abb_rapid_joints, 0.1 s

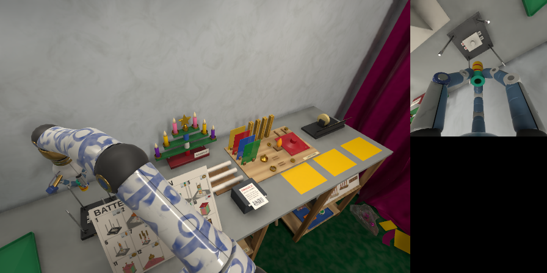R joints -28 52 6 55 -9 62 5, 633 318 252, 19 4 -98, 85 48 19, 18, tips 0 -18 146, 14 7 146, -14 8 145. Torso joints 581. Base. Camera 16 113 858, 68 -34 -65, -45 -89 0
MoveAbsJ [-27.7,52.4,5.7,55.4,-9.2,61.7,5.3], vmax, fine, tool0;
g_MoveTo 17.9;
Set_thumb [0.0,-18.4,145.8];
Set_index [14.3,7.3,145.7];
Set_middle [-14.4,7.9,145.3];
Set_torso [581.4];
Set_base [0.0,0.0,0.0];

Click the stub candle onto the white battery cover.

MoveAbsJ [-27.6,52.3,5.8,55.6,-9.2,61.6,5.2], vmax, fine, tool0;
g_MoveTo 3.1;
Set_thumb [0.0,3.1,133.4];
Set_index [-7.3,-8.5,130.6];
Set_middle [5.6,-8.1,130.3];
Set_base [0.0,7.6,0.0];
